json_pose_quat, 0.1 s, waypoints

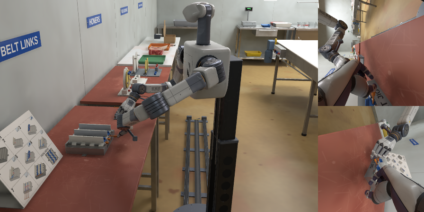R 472 -219 77, 50 -15 -85, 29 96 0, 8, tips 15 30 125, 15 63 125, 7 44 74, -10 40 66, -21 39 59. L 499 -62 50, 46 -49 -74, 72 69 -1, 5, tips 14 -33 124, 15 -61 125, 6 -43 74, -10 -40 66, -21 -39 59. Base. Camera 610 1558 848, -19 -91 -36, -98 20 0
{"right": {"position": [0.472, -0.219, 0.077], "rotation": [0.270, 0.143, 0.951, -0.040], "gripper": 0.008, "thumb": [0.015, 0.030, 0.125], "index": [0.015, 0.063, 0.125], "middle": [0.007, 0.044, 0.074], "ring": [-0.010, 0.040, 0.066], "little": [-0.021, 0.039, 0.059]}, "left": {"position": [0.499, -0.062, 0.050], "rotation": [0.333, 0.364, 0.858, -0.146], "gripper": 0.005, "thumb": [0.014, -0.033, 0.124], "index": [0.015, -0.061, 0.125], "middle": [0.006, -0.043, 0.074], "ring": [-0.010, -0.040, 0.066], "little": [-0.021, -0.039, 0.059]}, "base": [0.000, 0.000, 0.000]}

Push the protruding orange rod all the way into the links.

{"right": {"position": [0.453, -0.299, 0.073], "rotation": [0.258, 0.140, 0.955, -0.040], "thumb": [0.015, 0.029, 0.124], "index": [0.015, 0.062, 0.125], "ring": [-0.010, 0.041, 0.066], "little": [-0.021, 0.039, 0.060]}, "left": {"position": [0.531, -0.072, 0.050], "rotation": [0.338, 0.359, 0.858, -0.143], "gripper": 0.016, "thumb": [0.007, -0.022, 0.125], "index": [0.016, -0.061, 0.125], "little": [-0.021, -0.040, 0.059]}}
